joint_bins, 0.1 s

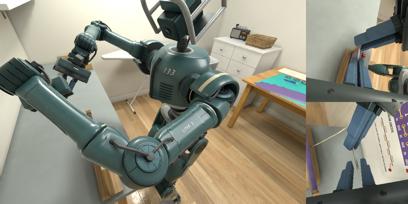R joints 117 47 -98 121 -102 59 -16, 485 -85 381, 61 37 -70, 75 0 66, 17. L joints 90 19 -65 77 -69 86 -21, 486 -36 380, -15 -62 -77, -97 -5 23, 3. Torso joints 440. Base. Camera 413 451 685, -40 -69 -60, -87 48 3

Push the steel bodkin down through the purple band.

131 133 130 131 133 130 125 38 126 129 129 129 127 127 121 1 128 128 128 128
